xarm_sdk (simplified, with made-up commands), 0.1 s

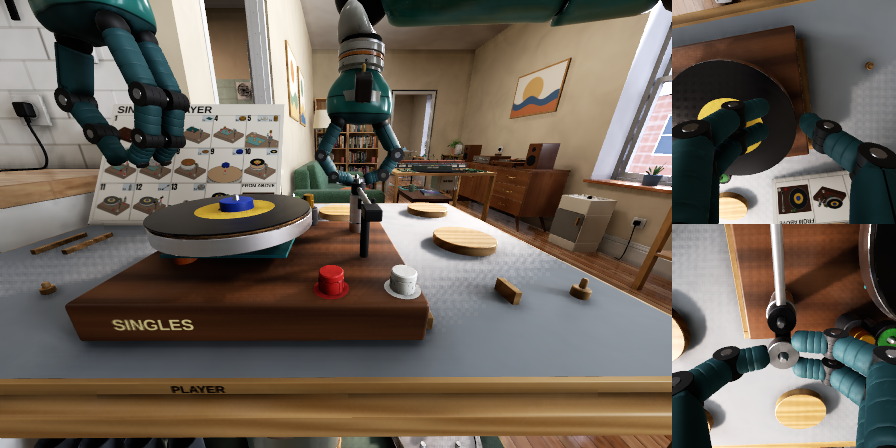R 539 -32 122, 0 1 -100, -1 100 1, 15, tips 0 -19 129, 12 14 131, -12 14 130. L 419 195 175, 0 0 -100, 21 98 0, 25, tips 0 22 145, 12 -20 147, -12 -21 146. Base. Head 0 19. Camera 192 0 176, 95 0 -32, 0 -100 0
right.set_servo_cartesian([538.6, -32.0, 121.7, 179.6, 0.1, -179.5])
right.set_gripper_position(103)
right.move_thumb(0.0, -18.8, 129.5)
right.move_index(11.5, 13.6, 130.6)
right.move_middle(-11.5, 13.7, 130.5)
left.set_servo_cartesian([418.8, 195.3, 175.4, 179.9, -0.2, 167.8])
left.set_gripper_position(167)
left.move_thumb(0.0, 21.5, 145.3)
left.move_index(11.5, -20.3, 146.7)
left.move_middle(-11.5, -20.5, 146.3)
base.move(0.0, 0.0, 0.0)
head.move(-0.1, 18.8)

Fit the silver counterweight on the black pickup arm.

right.set_servo_cartesian([538.3, -32.1, 120.1, 179.6, 0.1, -179.4])
right.set_gripper_position(4)
right.move_thumb(0.0, -16.3, 128.7)
right.move_index(11.5, 9.9, 128.7)
right.move_middle(-11.5, 11.2, 129.4)
left.set_servo_cartesian([418.7, 195.4, 175.5, 179.9, -0.2, 167.8])
left.set_gripper_position(172)
left.move_thumb(0.0, 22.5, 145.3)
left.move_index(11.5, -20.4, 146.6)
left.move_middle(-11.5, -20.9, 146.3)
